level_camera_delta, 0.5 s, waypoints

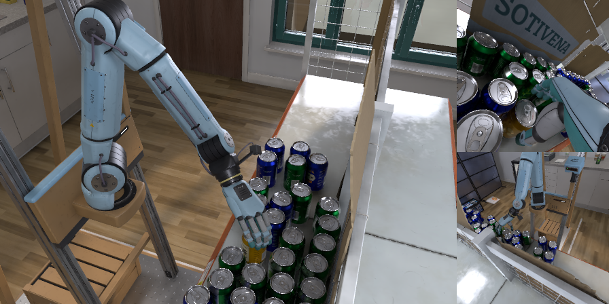R 65 795 678, 11 98 -16, 55 -19 -81, 83, tips 15 -2 125, 21 96 126, 4 96 125, -12 97 121, -28 97 106. Camera 901, 0 62 78, 100 0 0

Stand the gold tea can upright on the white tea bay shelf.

R500541499500500500501t500500500i500500499r500500500l500501500
